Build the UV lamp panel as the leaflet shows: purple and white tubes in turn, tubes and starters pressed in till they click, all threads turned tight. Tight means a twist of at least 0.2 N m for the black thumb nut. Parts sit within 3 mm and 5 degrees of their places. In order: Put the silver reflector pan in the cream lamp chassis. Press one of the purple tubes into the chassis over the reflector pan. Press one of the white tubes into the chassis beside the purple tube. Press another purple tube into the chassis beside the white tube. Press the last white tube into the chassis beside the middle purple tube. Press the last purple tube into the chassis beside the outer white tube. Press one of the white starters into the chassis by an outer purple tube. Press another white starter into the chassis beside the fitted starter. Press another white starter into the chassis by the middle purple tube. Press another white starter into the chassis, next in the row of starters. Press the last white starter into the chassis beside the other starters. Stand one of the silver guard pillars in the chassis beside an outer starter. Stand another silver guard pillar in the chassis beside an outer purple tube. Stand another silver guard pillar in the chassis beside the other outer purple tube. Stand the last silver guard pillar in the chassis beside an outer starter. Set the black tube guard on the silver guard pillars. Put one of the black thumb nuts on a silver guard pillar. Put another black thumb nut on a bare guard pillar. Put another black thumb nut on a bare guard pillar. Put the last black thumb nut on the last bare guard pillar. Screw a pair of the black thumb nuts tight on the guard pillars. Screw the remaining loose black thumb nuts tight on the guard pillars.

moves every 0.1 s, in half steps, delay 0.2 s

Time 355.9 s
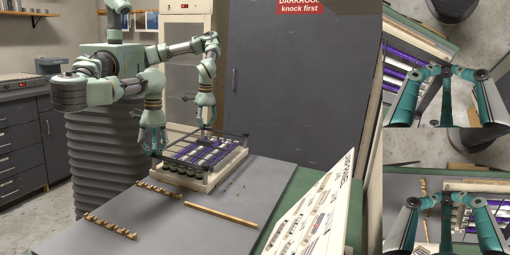C518 R468601495500600495584503554020t500482647i517510647m485509646e419541448 L515601576499600500452500587020t500520646i515489647m486494646e522513640

R498496501500376500500t500497499i504501499m498502499 L494496499500378500500t500503499i504498499m498498499
R498498501500360500500t500494500i506503500m495503500 L497498500500362500500t500505500i506497500m495496500
R498498501500358500500i506503500 L500498503500358500500t500503500i506498500m494497499
R498498501500356500500i502501500 L501500504500358500500m494497499
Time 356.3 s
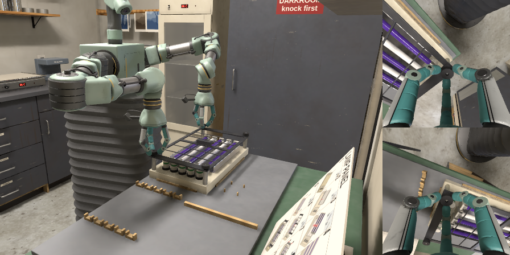C518 R468600495502600496545503589027t500478646i520512646m483510646e417540447 L514600575500600500415500552028t500524646i517488647m482490647e523515641

R500498503500356500500m498501500e487486497 L501498504500358500500i502500500m497498500e504518505
R498498501500356500500 L500498503500358500500m500499501e505526506
R498496501500356500500 L497498503500358500500m501500501
R498496501500356500500m499500500 L497498503500358500500
